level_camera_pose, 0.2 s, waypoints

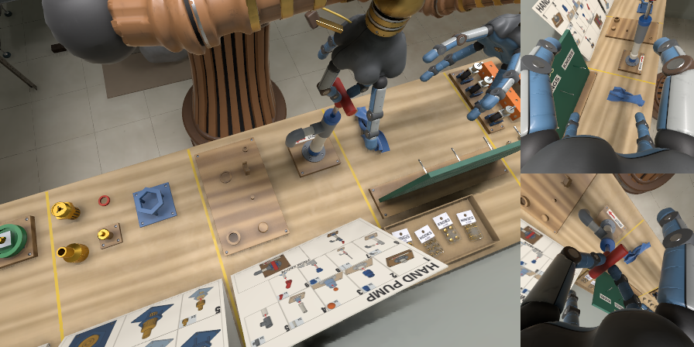R 196 489 349, 0 100 0, 94 0 33, 13, tips 0 -17 175, 115 0 177, 0 15 174, -124 0 174. L 484 537 409, -63 59 -51, -78 -53 35, 195, tips 0 110 179, 110 0 179, 0 -110 179, -110 0 179. Camera 816, 3 95 32, 100 -3 0
R549622337500600500594500533013t500500500i500500500m500500500r500500500 L621634352437559449422447535195t500500500i500500500m500500500r500500500

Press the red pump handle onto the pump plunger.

R549622337500600500594500533000t500521486m500469478r495500496
